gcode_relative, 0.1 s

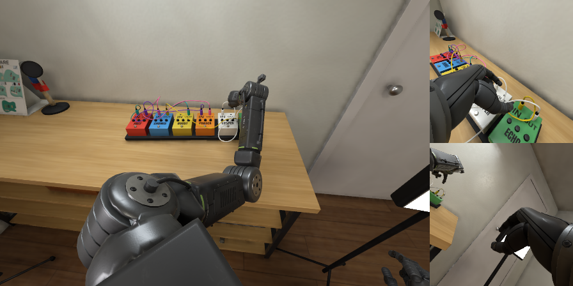R 439 -61 131, 68 46 -57, 47 32 82, 15, tips 13 20 105, 13 59 105, 5 36 62, -8 34 55, -18 32 50. L 593 563 173, 64 30 -71, 42 -91 0, 27, tips 12 -13 104, 12 -69 105, 6 -36 62, -8 -34 56, -18 -33 49. Base. Head 54 42. Camera 102 68 537, 43 61 -66, 81 -58 0

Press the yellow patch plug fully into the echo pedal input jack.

T2 G91 G1 X-13.2 Y-5.3 Z12.5 A0.0 B0.0 C0.0 S25.8
T2 M100 (index) 0.6 1.2 0.7
